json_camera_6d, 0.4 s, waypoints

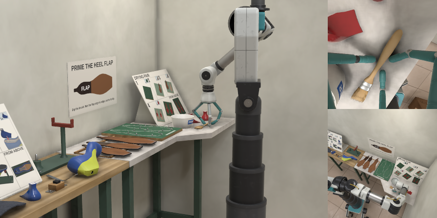R 236 106 2687, 3 98 21, 87 8 -49, 33, tips 0 -23 167, 20 12 167, -19 12 167. Base. Camera 543, -1 -99 -17
{"arm": {"position": [0.236, 0.106, 2.687], "rotation": [0.497, -0.199, 0.844, 0.867, 0.080, -0.492], "gripper": 0.033, "thumb": [0.000, -0.023, 0.167], "index": [0.020, 0.012, 0.167], "middle": [-0.019, 0.012, 0.167]}, "base": [0.000, 0.000, 0.000]}

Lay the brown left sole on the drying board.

{"arm": {"position": [0.236, 0.094, 2.685], "rotation": [0.511, -0.201, 0.836, 0.859, 0.084, -0.505], "gripper": 0.032, "thumb": [0.000, -0.023, 0.166], "index": [0.018, 0.010, 0.166], "middle": [-0.018, 0.011, 0.166]}, "base": [0.000, 0.000, 0.000]}
